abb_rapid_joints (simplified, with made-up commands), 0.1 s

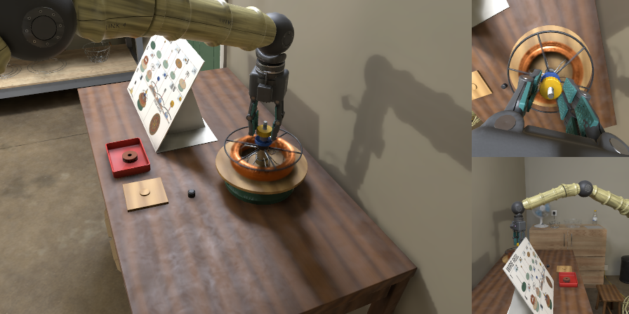R joints 116 5 -1 45 -2 -71 147, 1017 -309 173, 0 0 -100, 47 -88 0, 43. Torso joints 583. Camera 360 -819 697, 59 54 -60, 70 -72 4
MoveAbsJ [116.1,5.2,-0.9,45.0,-1.7,-70.7,147.4], v10, fine, tool0;
g_MoveTo 42.6;
Set_torso [582.7];

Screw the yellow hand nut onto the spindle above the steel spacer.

MoveAbsJ [116.1,5.2,-0.9,44.9,-1.7,-70.8,147.7], v10, fine, tool0;
g_MoveTo 51.6;
